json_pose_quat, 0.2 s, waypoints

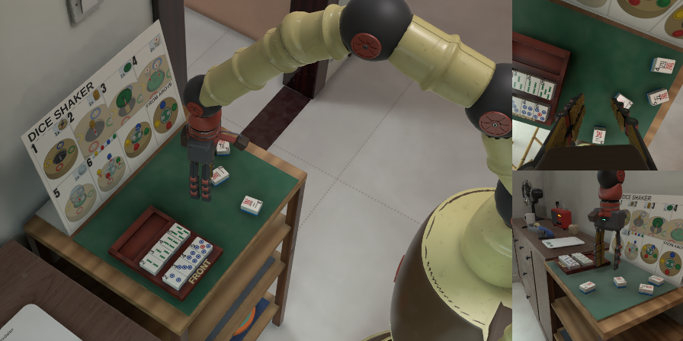R 664 27 75, 1 1 -100, 22 -97 0, 54. Camera 197 887 1396, 23 -56 -79, -90 -42 4
{"arm": {"position": [0.664, 0.027, 0.075], "rotation": [0.003, -0.994, -0.112, -0.003], "gripper": 0.054}}

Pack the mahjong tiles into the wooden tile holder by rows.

{"arm": {"position": [0.665, -0.008, 0.073], "rotation": [0.002, -0.998, 0.060, -0.003]}}
